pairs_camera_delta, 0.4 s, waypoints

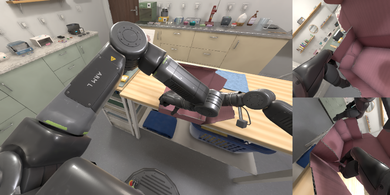R 317 43 564, 10 32 94, -90 -36 22, 0, tips 12 42 120, 17 53 124, 7 45 63, -10 42 56, -22 42 51. L 105 43 529, -25 55 80, 59 74 -33, 57, tips 14 2 124, 15 -96 125, 7 -44 74, -10 -40 66, -21 -39 60. Base. Head 24 44. Camera 1353, -3 -68 -73

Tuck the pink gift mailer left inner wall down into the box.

R: position x=+2 y=+12 z=+11 rotation rx=-1.6 ry=+0.2 rz=-0.4 thumb thumb_x=+6 thumb_y=+21 thumb_z=-9 index index_x=+4 index_y=-25 index_z=-13 middle middle_x=+0 middle_y=+0 middle_z=+0 ring ring_x=+0 ring_y=+0 ring_z=+0 little little_x=+0 little_y=+0 little_z=+0 | L: position x=+13 y=-5 z=+5 rotation rx=-1.6 ry=-9.9 rz=-12.4 grip=-3 thumb thumb_x=+1 thumb_y=-4 thumb_z=+0 index index_x=+0 index_y=+3 index_z=+1 middle middle_x=+0 middle_y=+0 middle_z=+0 ring ring_x=+0 ring_y=+0 ring_z=+0 little little_x=+0 little_y=+0 little_z=+0 | base forward=+0 left=+0 turn_left=+0.0
